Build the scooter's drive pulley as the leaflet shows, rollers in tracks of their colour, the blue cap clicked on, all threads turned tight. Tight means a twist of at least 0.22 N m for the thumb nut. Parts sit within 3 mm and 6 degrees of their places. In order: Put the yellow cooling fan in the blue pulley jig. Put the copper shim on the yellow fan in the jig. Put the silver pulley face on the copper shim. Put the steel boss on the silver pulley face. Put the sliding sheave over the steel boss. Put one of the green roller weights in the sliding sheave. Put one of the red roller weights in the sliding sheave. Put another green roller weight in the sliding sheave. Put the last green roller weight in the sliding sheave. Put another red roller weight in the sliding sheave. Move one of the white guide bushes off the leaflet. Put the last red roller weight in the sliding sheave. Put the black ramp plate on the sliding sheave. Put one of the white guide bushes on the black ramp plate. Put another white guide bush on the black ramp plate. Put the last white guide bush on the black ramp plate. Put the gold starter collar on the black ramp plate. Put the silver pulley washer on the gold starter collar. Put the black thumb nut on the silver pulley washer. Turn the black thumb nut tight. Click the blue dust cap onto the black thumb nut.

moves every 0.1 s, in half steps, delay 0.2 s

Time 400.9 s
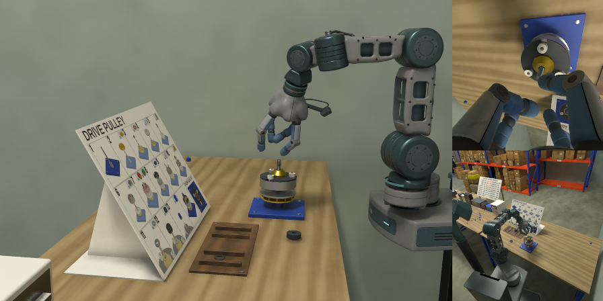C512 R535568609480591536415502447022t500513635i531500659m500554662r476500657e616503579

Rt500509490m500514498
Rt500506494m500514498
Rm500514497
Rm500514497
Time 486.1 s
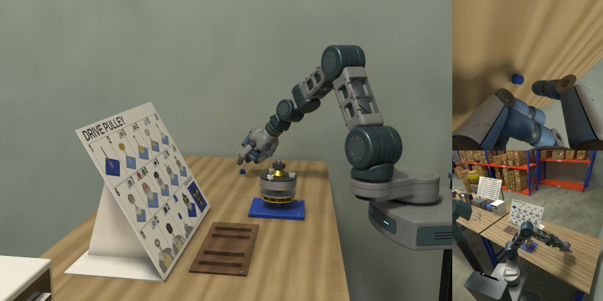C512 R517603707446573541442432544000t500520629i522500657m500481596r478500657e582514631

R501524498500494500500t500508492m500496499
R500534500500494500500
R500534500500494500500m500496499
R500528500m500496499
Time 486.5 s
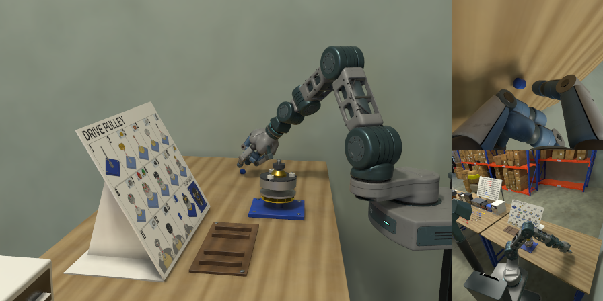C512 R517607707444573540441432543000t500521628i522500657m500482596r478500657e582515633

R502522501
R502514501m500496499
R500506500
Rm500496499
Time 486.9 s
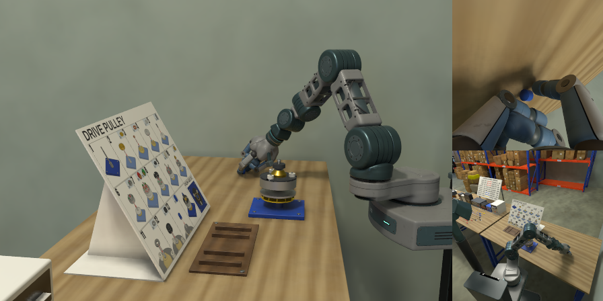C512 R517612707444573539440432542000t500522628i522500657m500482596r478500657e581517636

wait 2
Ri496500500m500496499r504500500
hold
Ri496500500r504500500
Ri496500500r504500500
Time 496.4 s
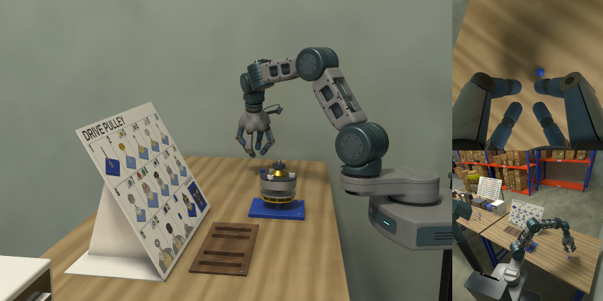C512 R527595711506595530461530413031t500475657i526500657m500525657r475500657e566516638

R511510504488498505500
R511510505486498504500
R513510506487500502500
R511510505487500502500
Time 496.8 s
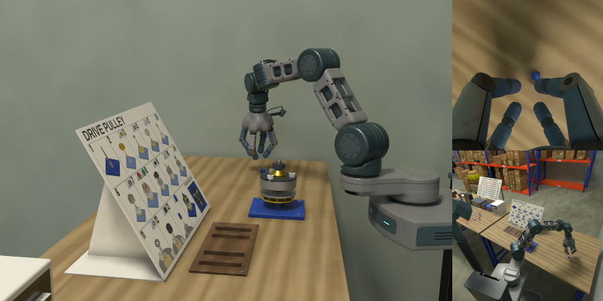C512 R529597711503598521461521410034t500474658i527500658m500526657r473500658e568516642

R510510503487500502500
R511512505487498502500
R510514503487498502500
R510514503489498503500
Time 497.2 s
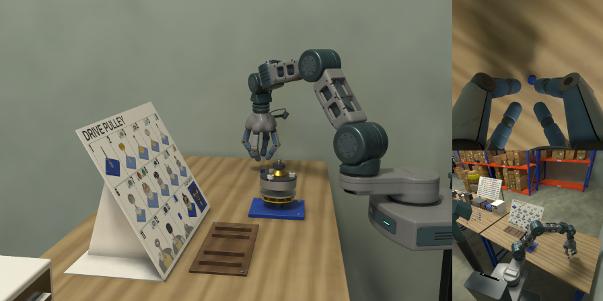C512 R531599712502599512461512409034t500474658i527500658m500526657r473500658e569517647

R508512502487498502500
R505512504489498501500
R503510503491498501500
R500506500
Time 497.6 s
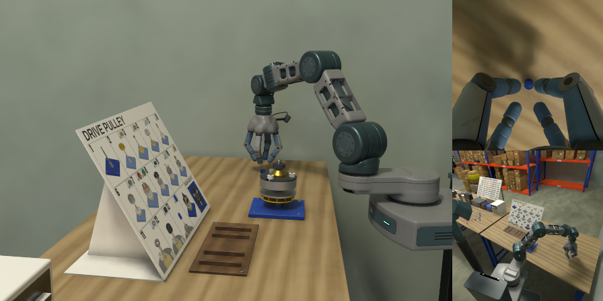C512 R533602712501600503463503407034t500474658i527500658m500526657r473500658e570519652

hold
hold
hold
R500518500498500499500
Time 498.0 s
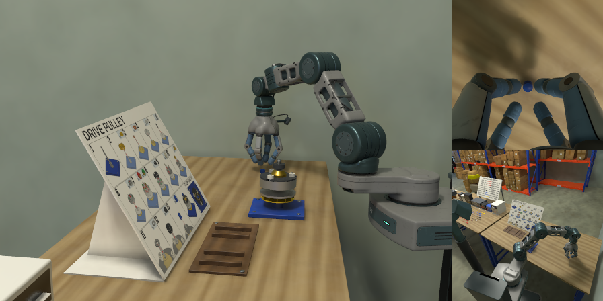C512 R533603713500600500463500407034t500474658i527500658m500526657r473500658e570519653

R498536499
R498540499
R498528499
R501514498
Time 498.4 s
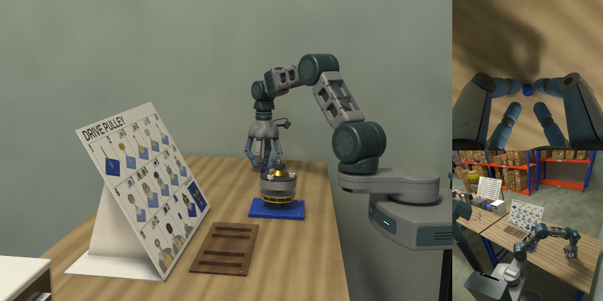C512 R533609713500600499463499407034t500474658i527500658m500526657r473500658e569521655

hold
hold
hold
hold
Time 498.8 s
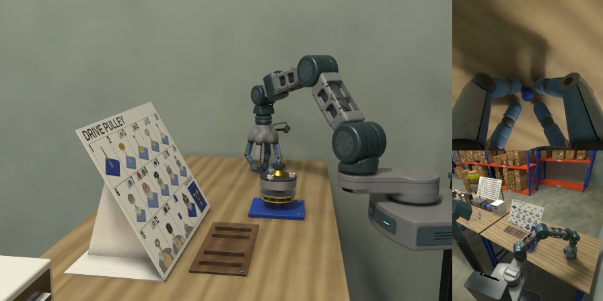C512 R533611712500600499463500407034t500474658i527500658m500526657r473500658e569522655

R499502502
R499504502
R500506500
hold
R500504500
R502506501
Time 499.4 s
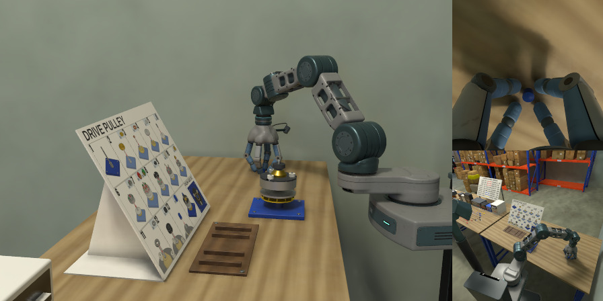C512 R533612713500600500463500407034t500474658i527500658m500526657r474500658e569522655

R500500500
hold
hold
hold
hold
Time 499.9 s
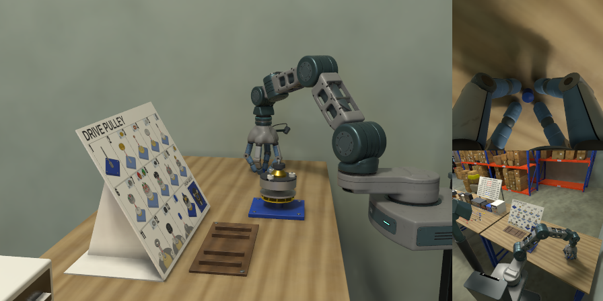C512 R533612712500600500463500407034t500474658i527500658m500526657r474500658e569522655

hold
R502500501
R502498501502500501500
R502498501
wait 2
Rt500505500i494500500m500496500r505500500
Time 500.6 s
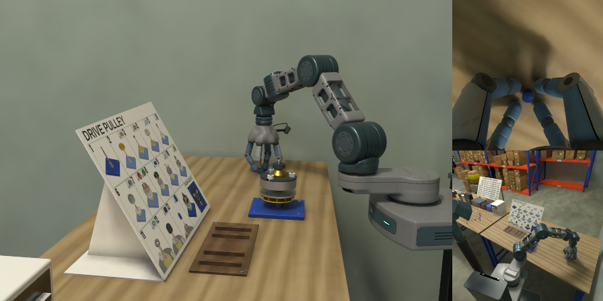C512 R533612713500600500463500407034t500474658i527500658m500526657r474500658e569521655

hold
Rt500505500i494500500m500496500r506500500
Rt500505500i494500500m500495500r506500500
Rt500505500i494500500r506500500
Rt500505500i494500500m500495500r506500500
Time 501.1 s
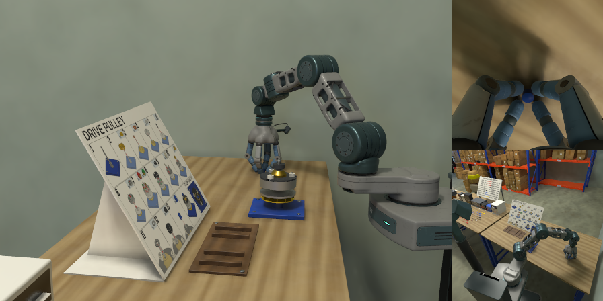C512 R533612713500600500463500407023t500480658i520500658m500522657r480500658e569522655

Rt500505500i494500500m500495500r506500500
Rt500501499i499500499m500495500r501500499
Rt500503498i495500497m500497498r505500497
Rt500508496i487500493m500491495r512500493
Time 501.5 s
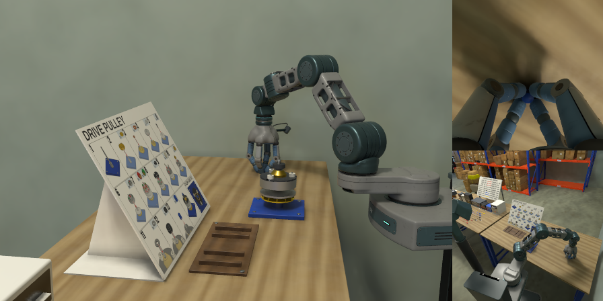C512 R533611713500600500463500407015t500484658i517500659m500518658r483500659e569521655

Rt500512494i481500490m500485491r519500490
Rt500513494i479500489m500483491r520500489
Rt500512494i480500489m500483491
R500494500
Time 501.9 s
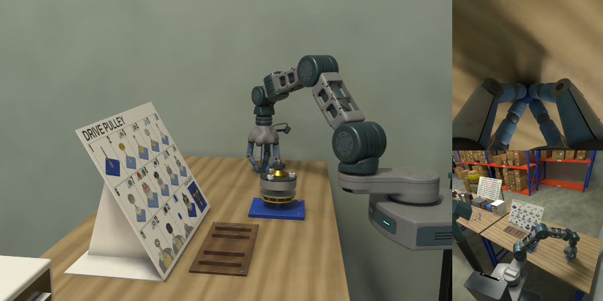C512 R533612713500600500463500407012t500485657i515500658m500516657r484500657e569522655

R500486500
R500468500
R500456500
R500466500
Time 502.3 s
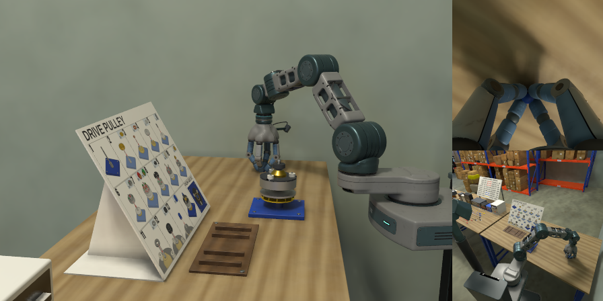C512 R533608713500600500463500407012t500485657i515500658m500516657r484500657e569520654

hold
hold
R500500500
hold
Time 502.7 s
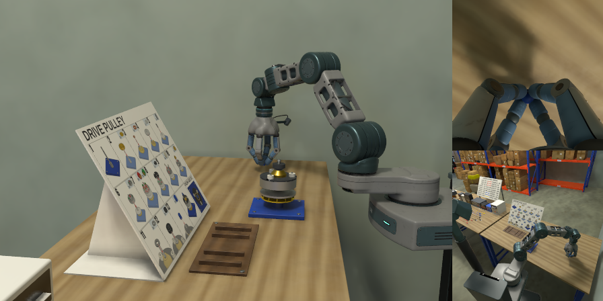C512 R533604713500600500463500407012t500485657i515500658m500516657r484500657e570519653

R500494487
R500484466
R501470435
R503460409
R504454392
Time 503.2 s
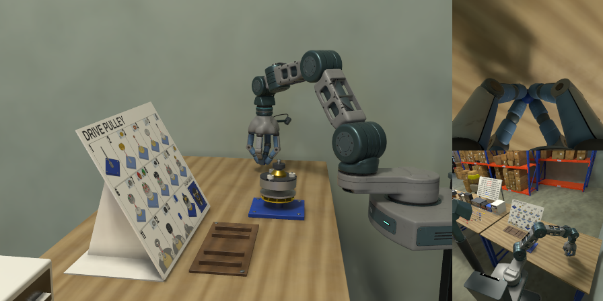C512 R533601706500600501463500407012t500485657i515500658m500516657r484500657e571516647

R503452388
R503452388
R501452387
R502452385
